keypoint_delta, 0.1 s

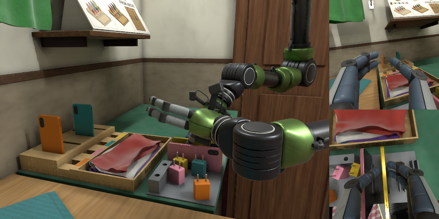R 77 277 711, -51 84 17, 32 0 95, 15, tips 0 -16 146, 12 15 147, -12 15 147. L -12 131 544, -84 -20 50, 46 22 86, 25, tips 0 22 146, 12 -21 147, -12 -21 147. Base. Camera 350, 0 25 97, 100 1 0

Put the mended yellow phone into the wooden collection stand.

R499506501499501495502501503t500499500i500500500m500499500 L524512483512475505515474514t500499500i500501500m500500500 B500500500
